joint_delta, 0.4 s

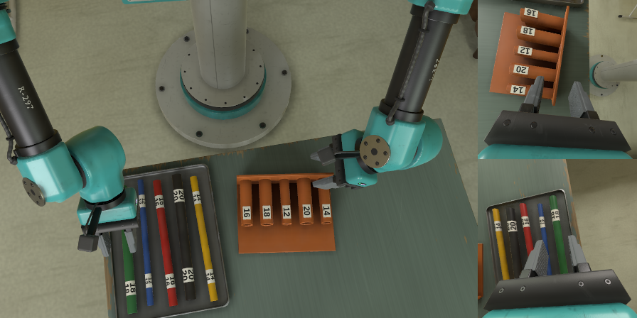R joints 4 48 87 115 -12 45, 757 -222 79, 62 4 -79, 7 -100 0, 37. L joints 1 48 89 25 49 69, 649 168 79, -3 -62 -78, -100 5 0, 45. Camera 914 -17 953, -33 3 -94, 8 100 0

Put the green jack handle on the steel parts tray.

R491436552540489465532 L507451486478560527515
